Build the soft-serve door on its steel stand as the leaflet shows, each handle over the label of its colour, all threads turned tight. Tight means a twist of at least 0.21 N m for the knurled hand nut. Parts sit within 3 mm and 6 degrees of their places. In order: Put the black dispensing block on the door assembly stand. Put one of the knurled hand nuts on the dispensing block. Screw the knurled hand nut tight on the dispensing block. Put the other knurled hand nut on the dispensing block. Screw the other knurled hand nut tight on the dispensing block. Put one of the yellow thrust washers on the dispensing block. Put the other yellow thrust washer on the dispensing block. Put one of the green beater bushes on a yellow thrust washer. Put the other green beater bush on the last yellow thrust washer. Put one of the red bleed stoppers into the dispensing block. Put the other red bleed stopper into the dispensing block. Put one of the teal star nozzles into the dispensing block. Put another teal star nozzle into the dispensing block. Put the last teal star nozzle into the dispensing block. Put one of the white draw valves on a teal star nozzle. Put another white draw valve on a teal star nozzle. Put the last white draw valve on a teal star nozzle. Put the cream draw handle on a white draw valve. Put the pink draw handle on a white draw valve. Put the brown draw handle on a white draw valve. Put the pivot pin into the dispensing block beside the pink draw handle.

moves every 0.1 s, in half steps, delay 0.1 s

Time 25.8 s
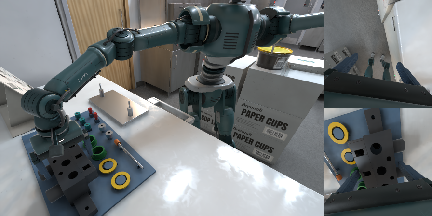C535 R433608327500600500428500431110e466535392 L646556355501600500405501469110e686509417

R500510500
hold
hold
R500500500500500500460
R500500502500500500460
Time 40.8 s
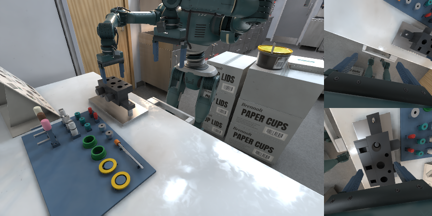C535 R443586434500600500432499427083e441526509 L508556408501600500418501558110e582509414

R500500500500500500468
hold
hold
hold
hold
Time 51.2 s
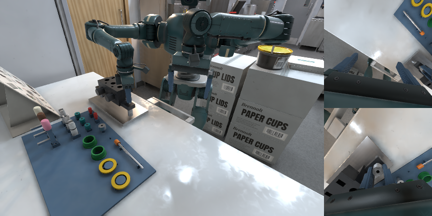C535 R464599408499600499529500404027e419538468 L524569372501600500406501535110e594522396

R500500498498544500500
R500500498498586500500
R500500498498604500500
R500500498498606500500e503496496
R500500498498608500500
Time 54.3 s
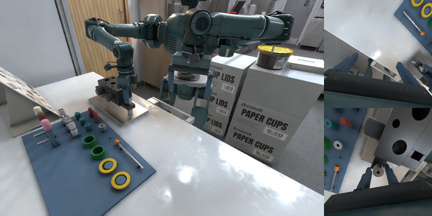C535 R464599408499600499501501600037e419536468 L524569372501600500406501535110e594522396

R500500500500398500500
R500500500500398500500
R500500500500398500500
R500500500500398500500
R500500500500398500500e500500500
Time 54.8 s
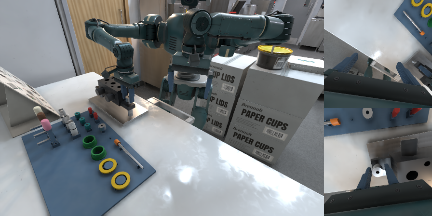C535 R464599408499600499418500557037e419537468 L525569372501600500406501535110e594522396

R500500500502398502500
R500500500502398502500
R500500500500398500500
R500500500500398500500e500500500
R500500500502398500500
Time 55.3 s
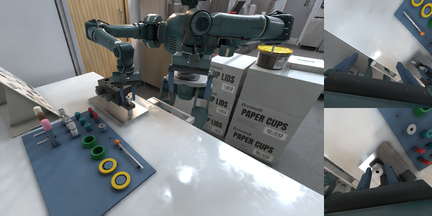C535 R464599408498600499407498463037e419538468 L525569371501600500406501535110e594522396

R500500498502398500500
R500502500502400500500
R500500500500398500500
R500500500500398500500e500496502
R500500500502398500500
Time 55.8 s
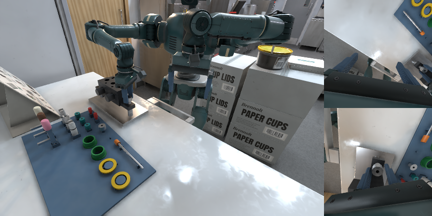C535 R464599408498600498479498402037e419539468 L525569372501600500406501535110e594522396

R500498500502398500500
R500500500502398500500
R500500500502396500500
R500500500500400500500
R500502500500398500500e500500500
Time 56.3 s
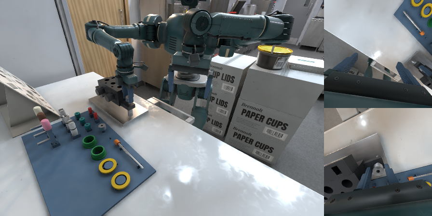C535 R464599408499600499570500429037e419539469 L524569372501600500406501535110e594522396

R500500500502398500500
R500500500502398500500
R500500500502406500500
R500500500500440500500
R502500500500478500500
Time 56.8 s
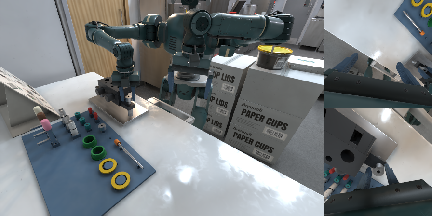C535 R464599408499600499599501511037e418540469 L524569372501600500406501535110e594522396

hold
R500500500500502500463
hold
R500500500500500500500
hold
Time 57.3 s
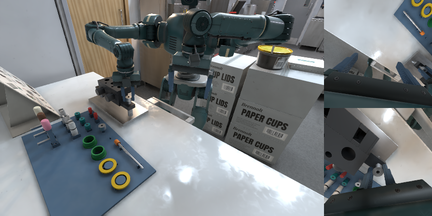C535 R464599408499600499599501515028e418540469 L525569372501600500406501535110e594522396

hold
hold
R498500500500544500500e500490502
R498500500500588500500
R498500500498604500500
R498500500498602500500
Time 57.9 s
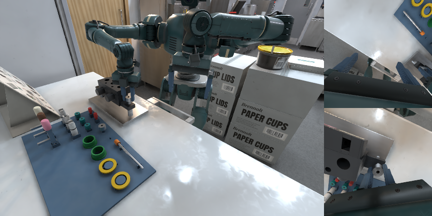C535 R464599408499600499596500474027e419539469 L525569371501600500406501535110e594522396

R498500500500604500500
R498500500500604500500
R498500500498604500500
R496500499498602500500e500490502
R496500499498602500500
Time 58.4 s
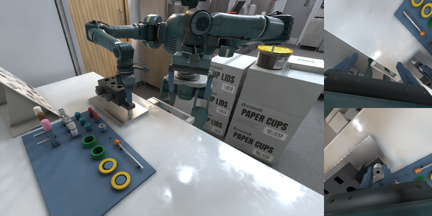C535 R464599408499600499531499405027e419539469 L525569371501600500406501535110e594522396

R498500500498602502500
R498500500498604502500
R498500500498604500500
R498500500498604500500
R498500500498602502500
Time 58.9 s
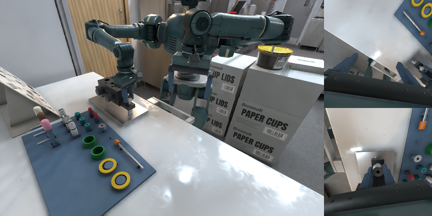C535 R464599409499600499438499421027e419538468 L525569372501600500406501535110e594522396

R496500499500602502500e503492496
R496500499500602502500
R496500499498602502500
R496500499498604502500
R496500499500604502500e502492498
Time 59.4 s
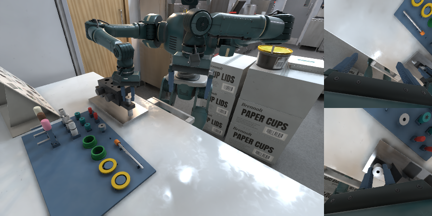C535 R464599409499600499400499507027e419538468 L525569372501600500406501535110e594522396

R496500499500604500500
R496500499500604500500
R498500502500602502500
R498500500500602502500
R498500500500602500500e502490498
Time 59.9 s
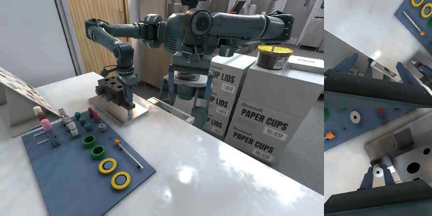C535 R464599408499600499451500587026e419537468 L525569371501600500406501535110e594522396

R498500500500602500500
R498500500500602500500
R498500500498604500500
R498500500498596502511
R498500498500558500500
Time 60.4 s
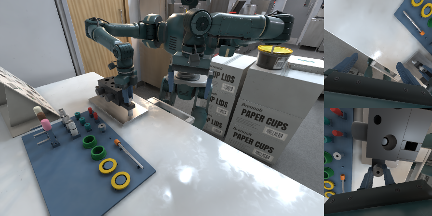C535 R464599409499600499545501589026e419536468 L525569372501600500406501535110e594522396

R500500500500520500500
hold
hold
hold
R500500500500456500500
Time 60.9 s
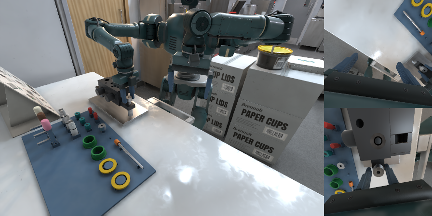C535 R464599409499600499560501580037e419536468 L524569372501600500406501535110e594522396

R500500500500412500500
R500500500500398500500e500500500
R500500500502398500500
R500500500502398500500
R500500498500398500500
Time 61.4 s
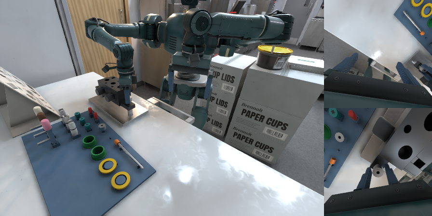C535 R464599409499600500482500598037e419536468 L524569372501600500406501535110e594522396

R500500500500398500500
R502500500502398500500e500498500
R500500500502398500500
R500500500500398500500
R500500500500396500500
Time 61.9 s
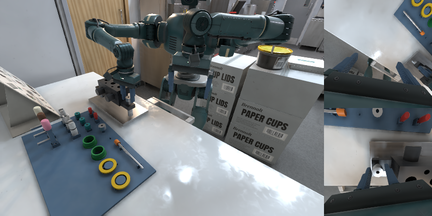C535 R464599408499600500408499540037e419537468 L525569371501600500406501535110e594522396

R500500500500398500500
R500500500502398500500e500498500
R500500500502398500500
R500500500500396500500
R500500500500398500500
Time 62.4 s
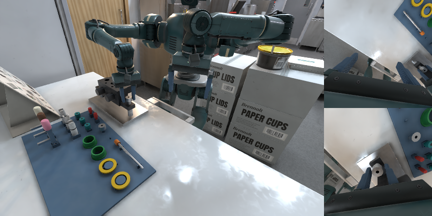C535 R464599408499600499416498446037e419538468 L525569371501600500406501535110e594522396

R500500500500398500500
R500500500500398500500e500494502
R500500500502398500500
R500498500502398502500
R500500500500398500500
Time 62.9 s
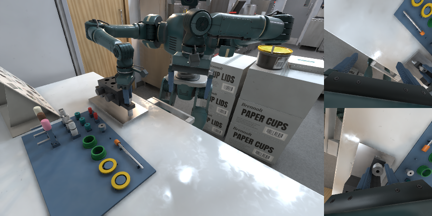C535 R464599408499600499498499400037e419538469 L525569372501600500406501535110e594522396

R500500500500398500500
R500500500502398500500
R500500500502398500500
R500502498502398500500e500496500
R500500500500398500500
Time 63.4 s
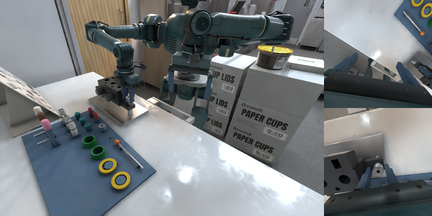C535 R464599408499600499582500443037e418539469 L525569371501600500406501535110e594522396

R500500500500398500500
R500500500502404500500
R500500500502440502500
hold
R500500500500498500500
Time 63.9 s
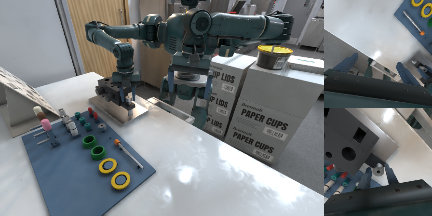C535 R464599408499600499599501515037e419540468 L524569371501600500406501535110e594522396

R500500500500500500463
hold
hold
hold
hold
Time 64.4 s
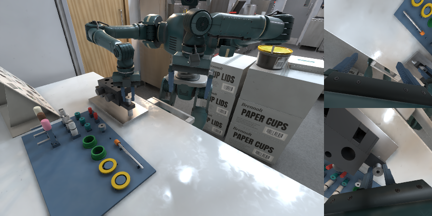C535 R464599408499600499599501515028e419540468 L525569372501600500406501535110e594522396

hold
R498500500498544500500
R498500500498588500500
R498500500498602500500e500490502
R498500500500604500500
R498500500500604500500
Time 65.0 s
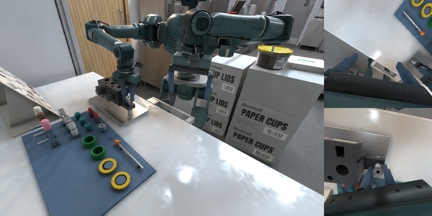C535 R464599408499600499589500455027e419539469 L525569371501600500406501535110e594522396

R498500500498604500500
R498500500498602500500
R498500500498602500500
R498500500498602500500
R498500500498604500500e500494500
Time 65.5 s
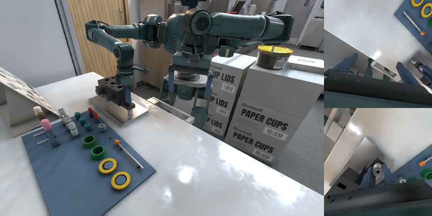C535 R464599408499600499512499401027e419539468 L525569371501600500406501535110e594522396

R498500500498604500500
R498500500498602502500
R498500500498602502500
R498500500498602502500e502492498
R498500500498602502500
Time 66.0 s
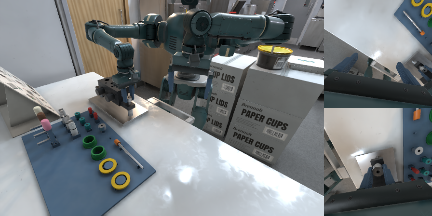C535 R464599409499600499424499435027e419538468 L525569372501600500406501535110e594522396

R498500498498602502500
R496500499498602502500
R496500499500604502500
R496500499500604500500e502492498
R496500499498604500500
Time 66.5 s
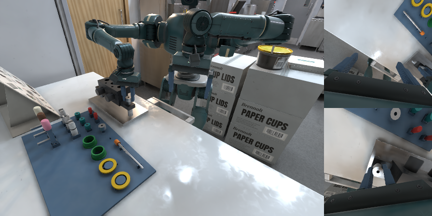C535 R464599409499600500404499527027e419538468 L525569372501600500406501535110e594522396

R498500500500604502500
R498500500500602502500
R498500500500602500500
R498500500500600500500
R498500500500602502500e500488502
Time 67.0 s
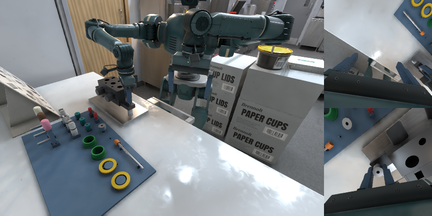C535 R464600408499600500469500595026e419537468 L525569372501600500406501535110e594522396

R498500500500604500500
R498500500498602500500
R498500500498594502511
R498500500500558502500
R498500500500520500500
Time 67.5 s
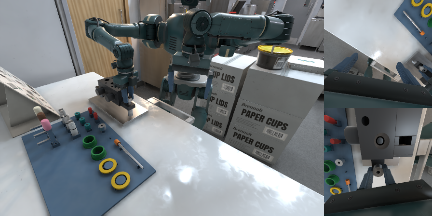C535 R464600408499600499557501582032e419536468 L524569372501600500406501535110e594522396

hold
R502500500
hold
hold
hold
R500500500500456500500
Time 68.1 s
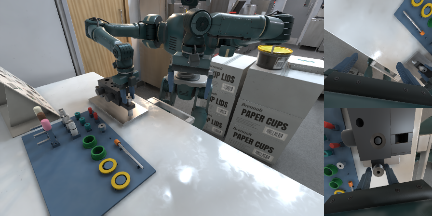C535 R464600408499600500560501580037e419536468 L525569372501600500406501535110e594522396

R500500500500414500500
R500500500500400500500
R500500500500398500500e500498500
R500500500502396502500
R500500500502396502500
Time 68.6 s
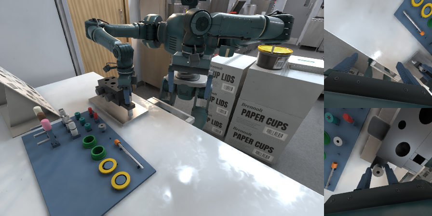C535 R464600408499600499493501600037e419536468 L524569372501600500406501535110e594522396

R500500500500398500500
R498500500500400498500
R500500500502398500500
R500500500502398500500e502494498
R500500500500398500500
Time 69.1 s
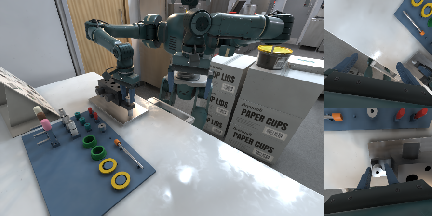C535 R464600408499600500413499549037e419538468 L524569372501600500406501535110e594522396

R500498500500398500500
R500500500500398500500
R500502498502398500500
R500500500502398500500
R500500500500396500500
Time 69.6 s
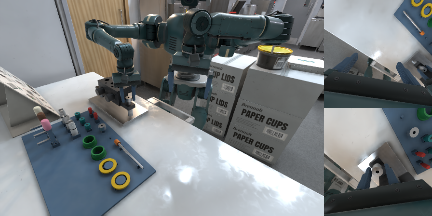C535 R464600408498600499411498455037e419538468 L524569372501600500406501535110e594522396

R500500500500396500500e500498500
R500500500502398500500
R500500500502398500500
R500500500500398500500
R500500500500398500500
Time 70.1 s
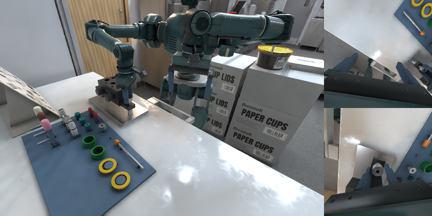C535 R464600408499600499488499401037e419539468 L525569372501600500406501535110e594522396

R500500500502398500500e500498500
R500500500502398500500
R500500500500398500500
R500500500500396500500
R500500500502398500500
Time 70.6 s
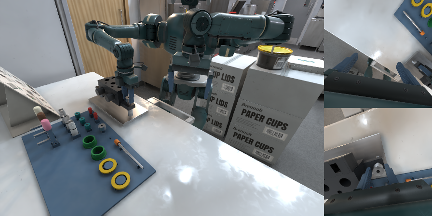C535 R464600408499600499576500435037e418539469 L525569371501600500406501535110e594522396

R500500500502398500500e503498496
R500500500500404500500
R500500500500442500500
R500500500500480500500
hold
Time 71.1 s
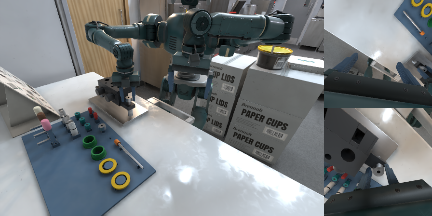C535 R464600408499600499599501513037e418540469 L524569372501600500406501535110e594522396

R500500500500500500463
hold
hold
hold
hold
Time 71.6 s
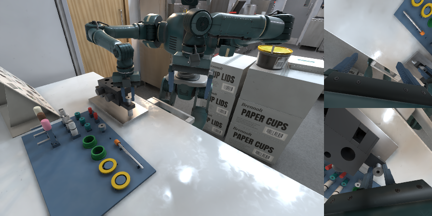C535 R464600408500600499599500515027e418540469 L525569372501600500406501535110e594522396

hold
R498500500500546502500
R498500500500590502500
R498500500500602500500e500496500
R498500500498602500500
R498500500498602500500
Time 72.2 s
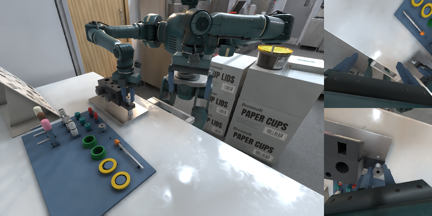C535 R464600408499600499593500463027e418539468 L524569372501600500406501535110e594522396

R498500500500604500500e500492502
R498500500498602500500
R498500500498604500500
R498500500498602500500
R498500500498602500500
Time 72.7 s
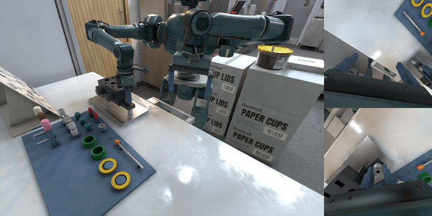C535 R464600408499600499521499402026e419538468 L525569371501600500406501535110e594522396

R498500500498604502500
R498500500498604502500e500496500
R498500498498602502500
R498500498498602502500
R498500498498602502500e500490502
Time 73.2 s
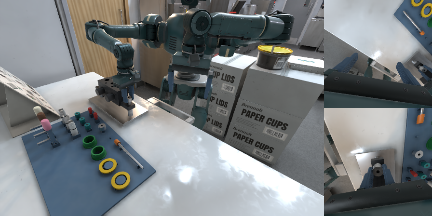C535 R464600409499600500430499428026e419538468 L525569372501600500406501535110e594522396

R498500498498602502500
R496500497498604502500
R496500497497604504500
R496500497497602504500
R496500497497602504500
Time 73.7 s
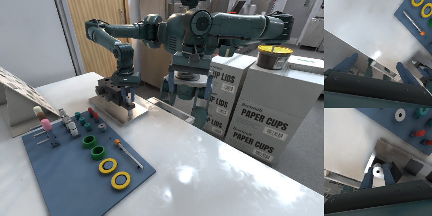C535 R464600409500600500402500518026e419537468 L525569372501600500406501535110e594522396

R496500497498604502500
R496500497498604502500e500490502
R496500497498604502500
R496500499498602502500
R496500499500602502500
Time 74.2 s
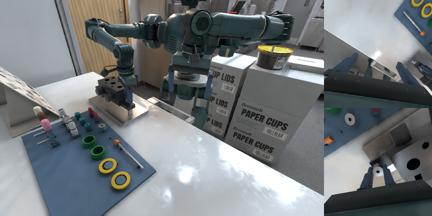C535 R464600409500600500461500592026e419537468 L525569372501600500406501535110e594522396

R496500499500602502500
R496500499500602502500
R496500499500596502511e500488502
R496500499500560502500
R498500500500520502500
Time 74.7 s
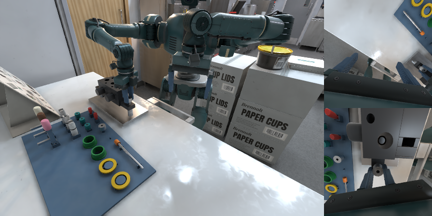C535 R464600408500600500553501585030e419536468 L525569372501600500406501535110e594522396

hold
R500500500500500500500
hold
hold
R500500500500456500500
R500500500500412500500
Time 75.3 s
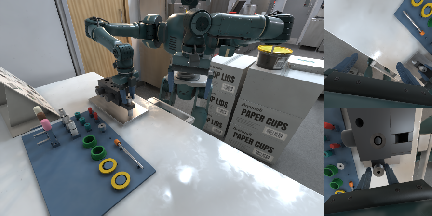C535 R464600408499600499556501583037e419535468 L524569372501600500406501535110e594522396

R500500500500400500500
R500500500502398500500
R500500500502398500500
R500500500500396500500
R500500500500398500500e500500500
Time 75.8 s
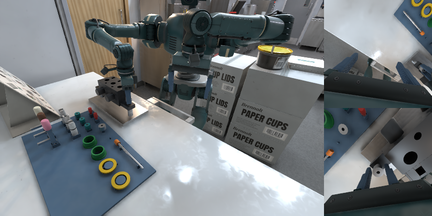C535 R464600408499600500464500593037e419537468 L525569371501600500406501535110e594522396

R502500500500398500500
R502500500500398500500
R500500502502398500500
R498500500502398500500e500498500
R500500498500398500500
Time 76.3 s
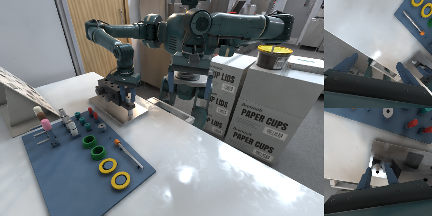C535 R464600409499600500402499522037e419538468 L524569372501600500406501535110e594522396

R500500500500398500500
R500500500500398500500
R500500500500398500500
R500500500502400502500e500496500
R500500500502398502500
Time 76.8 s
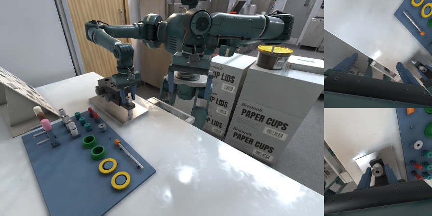C535 R464600408499600499428498431037e419539468 L524569372501600500406501535110e594522396

R500500500500398500500
R500500500500396500500
R500500500502398500500
R500500500502398500500
R500500500502398500500e500498500
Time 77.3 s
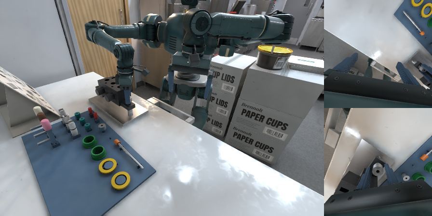C535 R464600408499600499517499401037e419539468 L524569372501600500406501535110e594522396

R500500500502398500500
R500500500502398500500
R500500500500398500500
R500500500500398500500
R500500500502398500500e502494498
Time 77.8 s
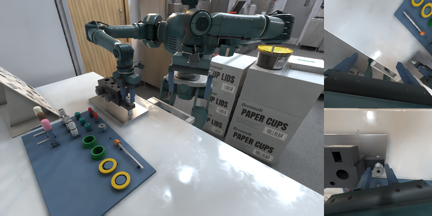C535 R464600408499600498591500459037e418540469 L525569371501600500406501535110e594522396

R500500500502404500500
R500500500500442500500
R500500500500480500500
hold
R500500500500500500463
